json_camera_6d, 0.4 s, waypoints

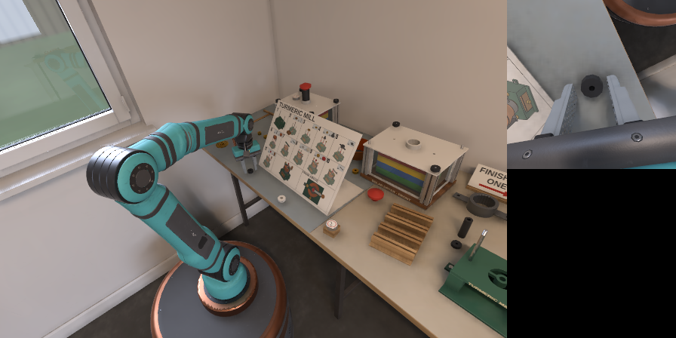R -15 -2 1219, 15 78 60, -93 31 -17, 37. Base. Camera 754, -15 -78 -60
{"arm": {"position": [-0.015, -0.002, 1.219], "rotation": [0.322, 0.538, -0.779, -0.934, 0.313, -0.170], "gripper": 0.037}, "base": [0.000, 0.000, 0.000]}

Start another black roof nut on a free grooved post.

{"arm": {"position": [-0.014, 0.004, 1.224], "rotation": [0.322, 0.538, -0.779, -0.934, 0.313, -0.170], "gripper": 0.037}, "base": [0.000, 0.000, 0.000]}
